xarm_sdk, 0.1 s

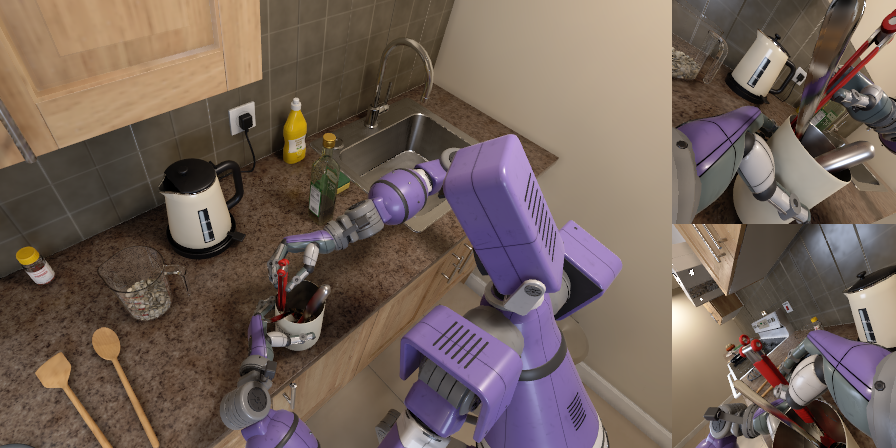R 417 301 197, -43 82 -37, 86 50 11, 7, tips 16 36 123, 21 58 125, 5 58 124, -12 54 119. L 400 289 80, 0 -96 -29, -100 0 0, 96, tips 16 18 119, 21 -97 127, 4 -99 126, -13 -97 121. Camera 76 569 894, 43 -50 -76, -67 -74 10
right.set_servo_cartesian([417.0, 300.8, 197.4, 163.7, -67.3, 135.3])
right.set_gripper_position(63)
right.move_thumb(15.6, 35.9, 122.9)
right.move_index(21.1, 58.1, 125.1)
right.move_middle(4.7, 57.9, 124.3)
right.move_ring(-12.0, 54.2, 119.4)
left.set_servo_cartesian([400.4, 288.8, 80.1, -179.6, -72.9, -90.3])
left.set_gripper_position(850)
left.move_thumb(15.6, 17.8, 118.8)
left.move_index(21.1, -97.2, 126.7)
left.move_middle(3.8, -99.5, 125.9)
left.move_ring(-12.5, -97.3, 121.1)

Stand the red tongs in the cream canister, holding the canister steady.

right.set_servo_cartesian([416.8, 300.9, 193.9, 163.7, -67.3, 135.4])
right.set_gripper_position(0)
right.move_thumb(20.4, 66.0, 108.3)
right.move_index(19.3, 33.1, 112.6)
right.move_middle(4.9, 48.8, 119.7)
right.move_ring(-12.0, 53.9, 119.3)
left.set_servo_cartesian([400.3, 288.5, 80.2, -179.5, -72.9, -90.3])
left.set_gripper_position(764)
left.move_thumb(16.1, 16.2, 119.0)
left.move_index(21.0, -93.2, 127.5)
left.move_middle(3.8, -99.3, 125.9)
left.move_ring(-12.6, -97.1, 121.2)
